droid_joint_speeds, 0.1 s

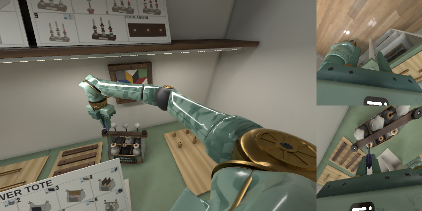R joints 86 24 -76 69 -141 119 -115, 569 -166 1074, 0 1 -100, -88 -47 0, 14. L joints 98 93 -106 98 -120 94 -109, 343 558 1014, 0 1 -100, 100 6 0, 48. Torso joints 409. Base. Head -45 34. Camera 106 -62 1465, 59 -59 -56, -71 -71 0

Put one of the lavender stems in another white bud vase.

[-0.15, -0.02, 0.00, -0.05, -0.02, -0.18, 0.05, 0.92, 0.00, 0.00, 0.00, 0.00, 0.00, 0.00, 0.00, 0.56, 0.000, 0.000, 0.000, 0.00, 0.00, 0.00]
